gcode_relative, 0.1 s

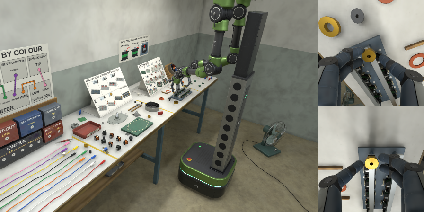R 431 -146 66, 0 0 -100, -99 -12 0, 28, tips 0 -23 146, 12 22 147, -12 23 146. L 424 78 67, 1 -1 -100, 89 -45 1, 28, tips 0 23 146, 12 -23 147, -12 -22 146. Base. Camera -473 1907 914, 44 -78 -45, -84 -53 9

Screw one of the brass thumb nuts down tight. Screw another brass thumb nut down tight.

T1 G91 G1 X0.0 Y-0.1 Z-0.3 A0.0 B0.0 C-0.2 S19.7
T1 M100 (thumb) 0.0 1.8 0.0
T1 M100 (index) 0.0 -1.8 0.0
T1 M100 (middle) 0.0 -1.4 0.0
T2 G91 G1 X0.0 Y-0.1 Z-0.4 A0.0 B0.0 C-0.2 S21.5
T2 M100 (thumb) 0.0 -1.8 0.0
T2 M100 (index) 0.0 -2.1 -0.7
T2 M100 (middle) 0.0 1.6 0.0
